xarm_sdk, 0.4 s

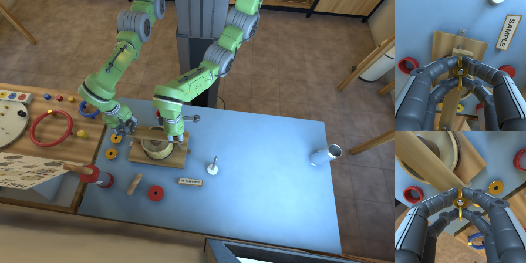R 531 -223 201, 0 0 -100, 72 -69 0, 0, tips 19 -6 146, 18 8 146, -18 7 146, -18 -7 146. L 533 -23 199, 1 0 -100, 98 19 0, 0, tips 18 7 146, 18 -8 146, -18 -7 146, -18 7 146. Base. Camera 820 97 909, -40 -5 -91, -13 99 0
right.set_servo_cartesian([530.7, -222.5, 200.6, -179.8, 0.1, 46.3])
right.set_gripper_position(0)
right.move_thumb(18.6, -6.3, 146.0)
right.move_index(18.4, 7.7, 146.4)
right.move_middle(-18.4, 7.1, 146.1)
right.move_ring(-18.4, -7.1, 145.7)
left.set_servo_cartesian([532.8, -22.7, 198.7, 179.7, 0.3, 100.7])
left.set_gripper_position(0)
left.move_thumb(18.4, 6.5, 145.8)
left.move_index(18.4, -7.6, 145.8)
left.move_middle(-18.4, -6.7, 145.7)
left.move_ring(-18.4, 7.3, 145.8)
base.move(0.0, 0.0, 0.0)

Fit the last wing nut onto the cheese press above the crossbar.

right.set_servo_cartesian([530.3, -222.2, 199.6, -179.9, 0.0, 5.3])
right.move_thumb(18.5, 22.0, 127.8)
right.move_index(18.4, -31.4, 119.4)
right.move_middle(-18.4, -31.0, 118.1)
right.move_ring(-18.4, 30.7, 117.7)
left.set_servo_cartesian([531.5, -21.4, 196.8, 179.7, 0.1, 59.6])
left.move_thumb(18.4, -19.3, 130.1)
left.move_index(18.4, 30.5, 118.7)
left.move_middle(-18.4, 32.1, 116.0)
left.move_ring(-18.4, -31.0, 117.7)
base.move(0.0, 0.1, 0.0)
